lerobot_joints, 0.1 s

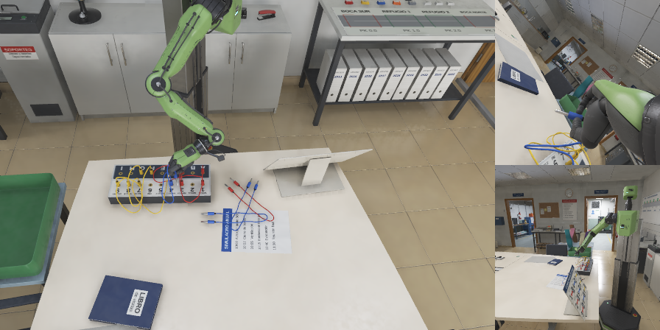R joints -32 50 92 -109 121, 100 -603 241, -45 -33 -83, -36 -78 51, 2, tips 17 34 107, 18 57 109, 7 46 62, -10 44 55. Torso joints 912. Base. Camera 558 -1342 1358, -14 62 -77, 94 32 8
{"j1.pos": -32.4, "j2.pos": 50.5, "j3.pos": 91.7, "j4.pos": -108.9, "j5.pos": 121.1, "grip.pos": 2, "thumb_x.pos": 17.3, "thumb_y.pos": 33.8, "thumb_z.pos": 106.9, "index_x.pos": 18.3, "index_y.pos": 56.6, "index_z.pos": 109.2, "middle_x.pos": 6.6, "middle_y.pos": 45.6, "middle_z.pos": 62.0, "ring_x.pos": -10.1, "ring_y.pos": 43.5, "ring_z.pos": 55.1, "t1.pos": 912.3, "forward.pos": 0.0, "left.pos": 0.0, "turn_left.pos": 0.0}

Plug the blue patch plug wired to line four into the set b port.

{"j1.pos": -32.4, "j2.pos": 50.5, "j3.pos": 91.7, "j4.pos": -108.9, "j5.pos": 121.1, "grip.pos": 0, "thumb_x.pos": 18.3, "thumb_y.pos": 43.8, "thumb_z.pos": 100.9, "index_x.pos": 21.3, "index_y.pos": 44.6, "index_z.pos": 101.2, "middle_x.pos": 6.6, "middle_y.pos": 45.8, "middle_z.pos": 62.1, "ring_x.pos": -10.1, "ring_y.pos": 43.3, "ring_z.pos": 54.6, "t1.pos": 912.3, "forward.pos": 0.0, "left.pos": 0.0, "turn_left.pos": 0.0}
